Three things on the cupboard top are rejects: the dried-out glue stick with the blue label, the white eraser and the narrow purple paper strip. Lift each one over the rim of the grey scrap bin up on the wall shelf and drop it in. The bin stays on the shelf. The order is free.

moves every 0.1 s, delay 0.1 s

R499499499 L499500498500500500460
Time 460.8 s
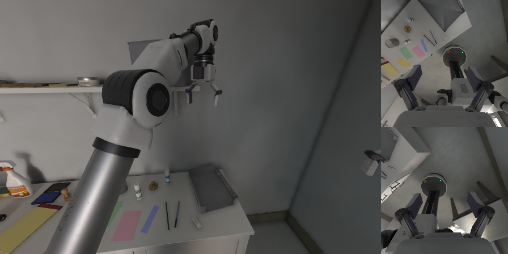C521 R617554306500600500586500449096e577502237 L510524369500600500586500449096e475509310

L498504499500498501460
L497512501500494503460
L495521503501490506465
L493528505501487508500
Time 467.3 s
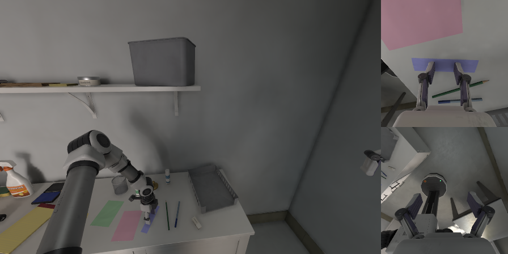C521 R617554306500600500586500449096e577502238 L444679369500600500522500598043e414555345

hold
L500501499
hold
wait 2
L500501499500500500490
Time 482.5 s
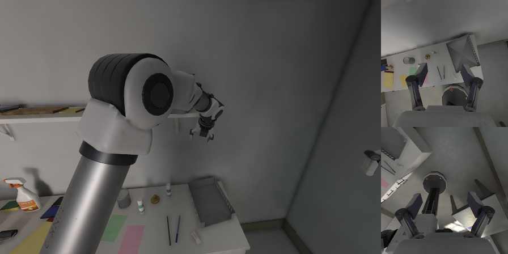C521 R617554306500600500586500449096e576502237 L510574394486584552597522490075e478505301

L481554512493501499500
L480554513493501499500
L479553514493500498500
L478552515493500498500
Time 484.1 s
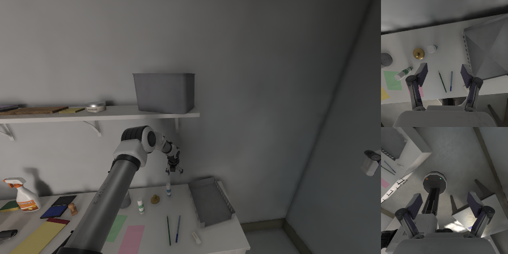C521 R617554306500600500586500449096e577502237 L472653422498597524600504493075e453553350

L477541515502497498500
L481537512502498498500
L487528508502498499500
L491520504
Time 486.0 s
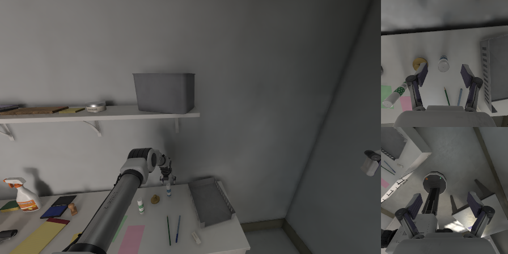C521 R617554306500600500586500449096e577502237 L458679432500597526600500500075e451577356

L500517497500501500500
L499523498
L499526497
L499527497
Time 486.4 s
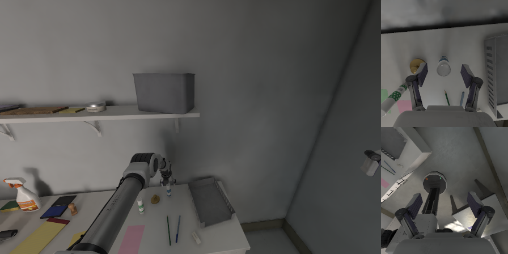C521 R617554306500600500586500449096e577502237 L458686432500597526600500499075e452583356

L500525498
L500522498
L501518498
L500514497
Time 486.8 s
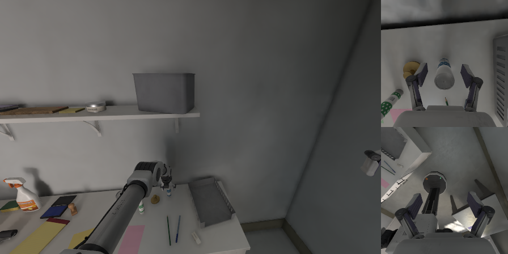C521 R617554306500600500586500449096e577502237 L458697432500597526600500499075e453593356

L500508497
L500502498
hold
L500498498
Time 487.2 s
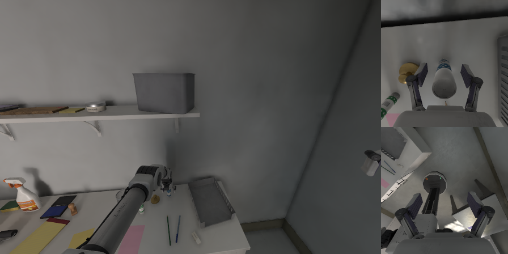C521 R617554306500600500586500449096e577502237 L458700432500597526600500499075e454598355

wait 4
L499498498
hold
hold
hold
L500498498500500500460
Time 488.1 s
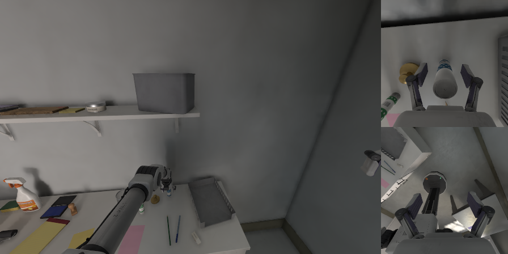C521 R617554306500600500586500449096e577502237 L457700432500597526600500499075e454598355

L500498498500500500460
L500498497500500500460
L500498497500500500475
hold
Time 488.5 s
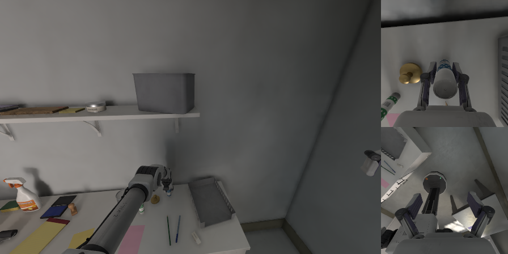C521 R617554306500600500586500449096e577502237 L457700432500597526600500499031e454598355

hold
hold
hold
L502486497499501501490
L504473496
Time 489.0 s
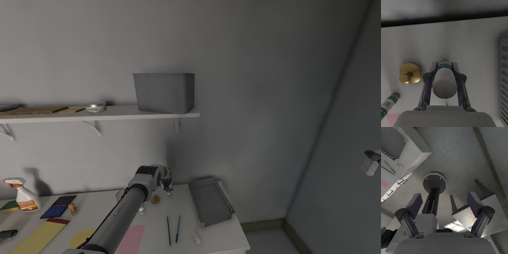C521 R617554306500600500586500449096e577502237 L457700431500597526600500499029e454598355

L508459494498503502500
L512453490497504502500
L517447487497505502500
L520445484497505502500
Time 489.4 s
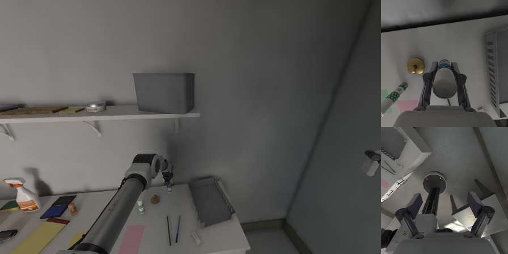C521 R617554306500600500586500449096e577502237 L461685429499597523600502495029e454583356

L524444482497506503500
L526446480498506503500
L528447478499507503500
L529448477500507502500
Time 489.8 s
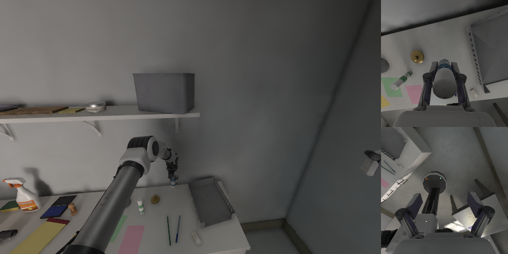C521 R617554306500600500586500449096e577502237 L470664423498598521599505486029e455562353

L529450477500506503500
L530450477501506503500
L530450477502506503500
R501500498 L530450476502506503500
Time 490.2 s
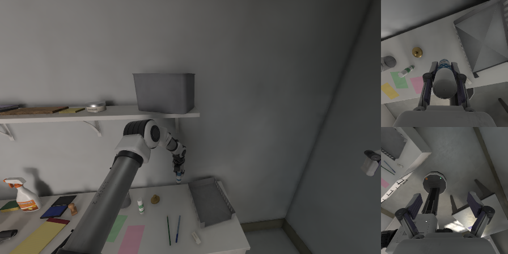C521 R617554306500600500586500449096e577502237 L482644415496597523597509478029e459544346

L528450476503505504500
L527449476503504504500
L525447477504504504500
L523446478504503503500
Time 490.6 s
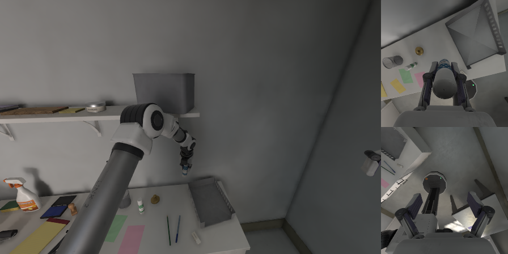C521 R617554306500600500586500449096e577502237 L493625406493596528595515472029e465528335

L521445480505502503500
L519444481505501502500
L517443483505501501500
L516441484505500501500
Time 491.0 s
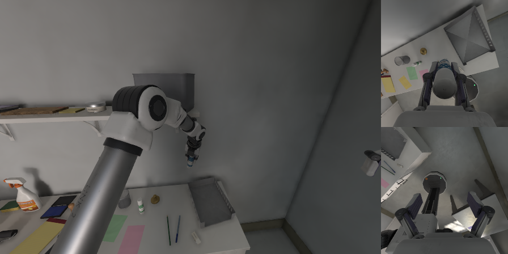C521 R617554306500600500586500449096e576502237 L501604399490593535593521471029e471516321

L514442486505500500500
L514441487506500499500
L513441487506500498500
L512441487505500498500
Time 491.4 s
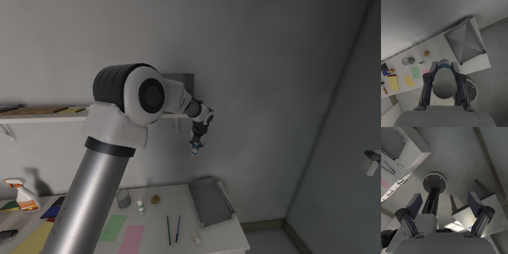C521 R617554306500600500586500449096e577502237 L506583395490590542593523472029e473507307

L511441488505500497500
L510440489506501497500
L508441490507501496500
L507441491507502496500
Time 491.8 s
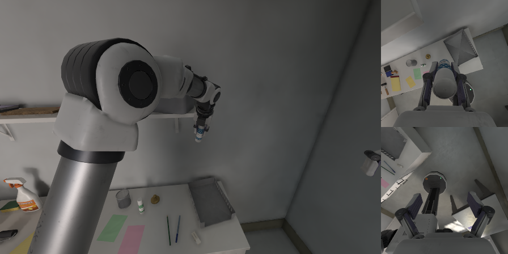C521 R617554306500600500586500449096e577502237 L511560390494587548594522473029e473502296

L506441492507502496500
L504440494508502496500
L502439496509502495500
L501440497510502495500
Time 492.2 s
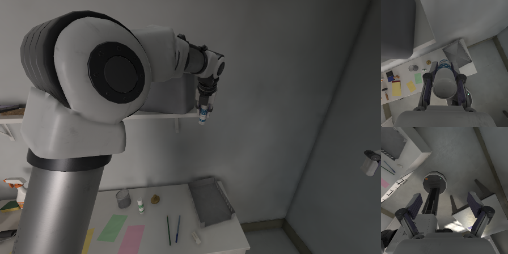C521 R617554306500600500586500449096e577502238 L513536388499582557594519473029e472499289

L498440498510503495500
L496439500511503495500
L494439503512502494500
L492440505513502494500
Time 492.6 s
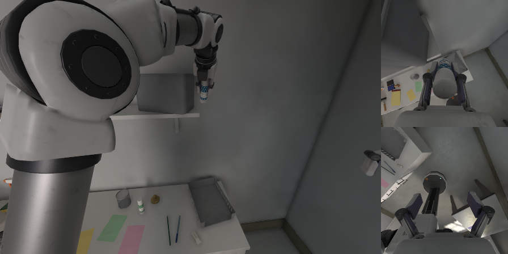C521 R617554306500600500586500449096e577502238 L513509387508572569595516472029e469497287

L489441508514502494500
L485443512514502494500
L478447518514502494500
L472454523514501494500
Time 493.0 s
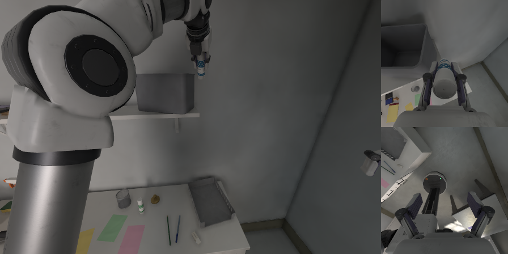C521 R617554306500600500586500449096e577502238 L509486391516558580595513472029e466498291

L463468530511499495500
L457483534507497497500
L455501536502496499500
L455514536499496500500
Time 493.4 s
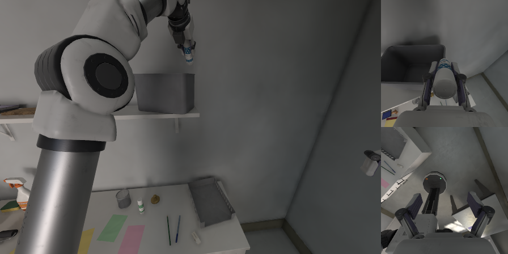C521 R617554306500600500586500449096e577502238 L494475403518547586596511474029e461501301

L457523534497496501500
L459527531495496502500
L464527526495496502500
L470524521496497501500
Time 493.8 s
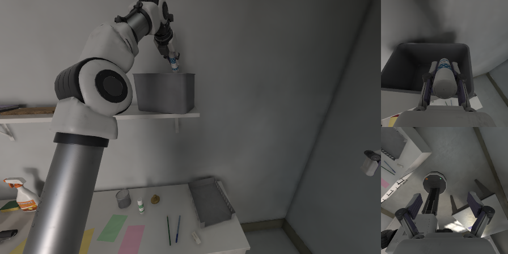C521 R617554306500600500586500449096e577502237 L479482415513551585597511478029e455506311

L477519515497497501500
L483514510
L491507503
hold
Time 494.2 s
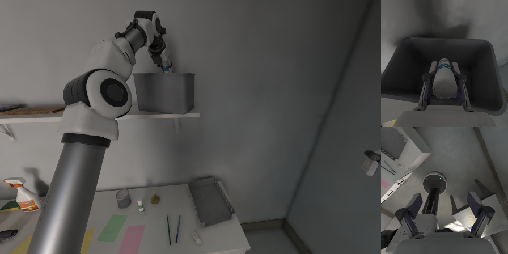C521 R617554306500600500586500449096e577502237 L469491424510555583598511481029e452510317

L500499496
hold
hold
hold
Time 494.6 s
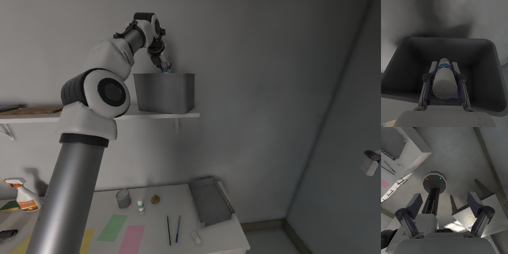C521 R617554306500600500586500449096e577502237 L468491424510555583598511481029e450509318

hold
L500501497
L500501496
hold
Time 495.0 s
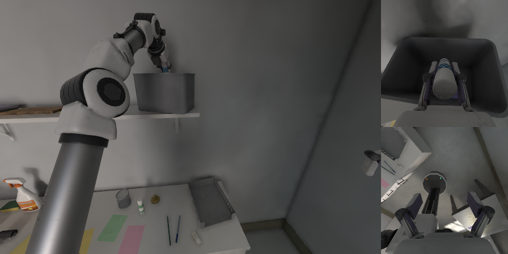C521 R617554306500600500586500449096e577502237 L468492424509555583598511481029e450509317

hold
hold
hold
L501500498500500500540
L500499497500500500540
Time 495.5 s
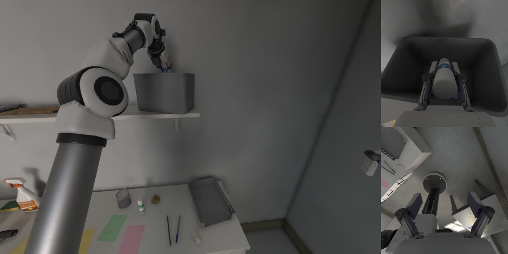C521 R617554306500600500586500449096e577502237 L468492424510555583598511481029e450509317

L500499497500500500540
L500499497500500500531
hold
hold
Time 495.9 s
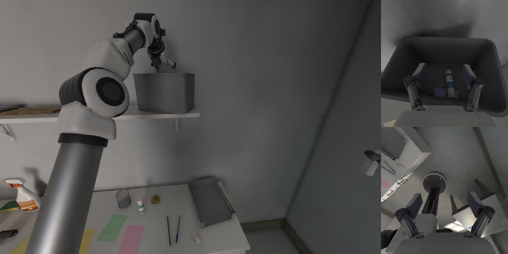C521 R617554306500600500586500449096e577502237 L468492424510555583598511481085e450509317

hold
L500500497
hold
hold
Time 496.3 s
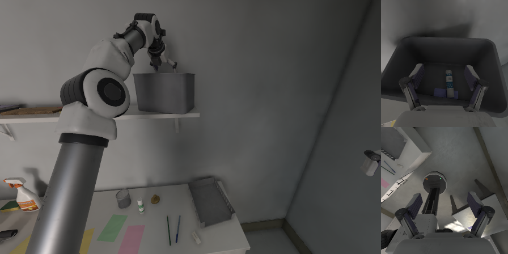C521 R617554306500600500586500449096e577502237 L468492424510556583598511481087e450509317

hold
hold
hold
hold
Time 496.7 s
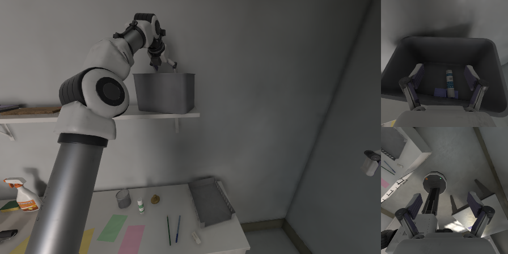C521 R617554306500600500586500449096e577502237 L468492424510556583598511481087e450509317

L509493491501501499500
L519486484502503498500
L530480476503504498500
L538479472503506499500
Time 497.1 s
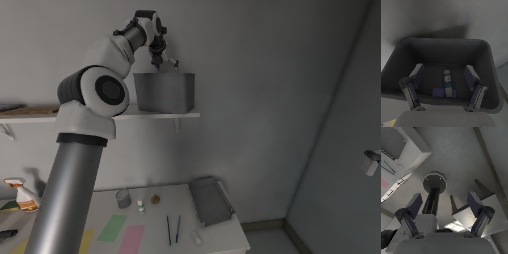C521 R617554306500600500586500449096e577502237 L472489422512554583597510480087e451508315

L545480468503507500500
L549485467503508502500
L551493466501508504500
L551500467500508505500
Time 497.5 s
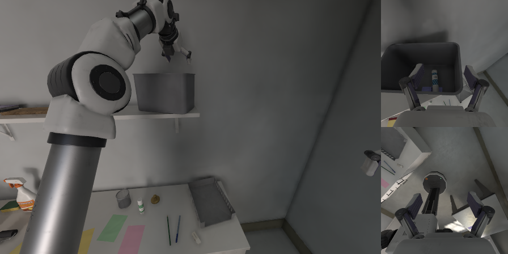C521 R617554306500600500586500449096e577502238 L488482411519551584595511472087e457503307

L550511468498508507500
L548521469497508508500
L543532472494508509500
L537539475493507508500
